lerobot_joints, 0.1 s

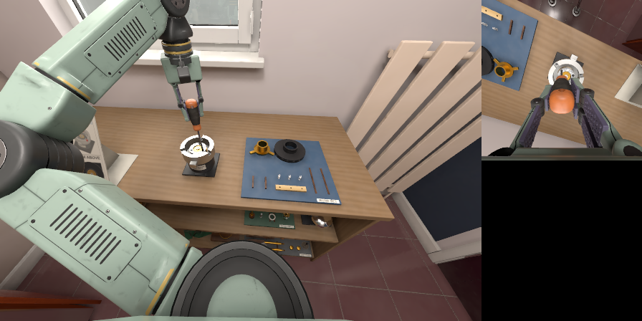R joints -69 112 65 92 65 112 129, 665 150 262, 0 0 -100, -31 95 0, 31. Torso joints 593. Base. Camera 234 1 521, 67 1 -74, 1 -100 0
{"j1.pos": -69.5, "j2.pos": 111.7, "j3.pos": 65.1, "j4.pos": 91.9, "j5.pos": 65.5, "j6.pos": 112.4, "j7.pos": 129.4, "grip.pos": 26, "t1.pos": 592.8, "forward.pos": 0.0, "left.pos": 0.0, "turn_left.pos": 0.0}

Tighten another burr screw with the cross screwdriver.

{"j1.pos": -70.0, "j2.pos": 113.4, "j3.pos": 65.9, "j4.pos": 91.3, "j5.pos": 64.1, "j6.pos": 111.6, "j7.pos": 119.9, "grip.pos": 18, "t1.pos": 592.7, "forward.pos": -0.1, "left.pos": 0.0, "turn_left.pos": 0.0}
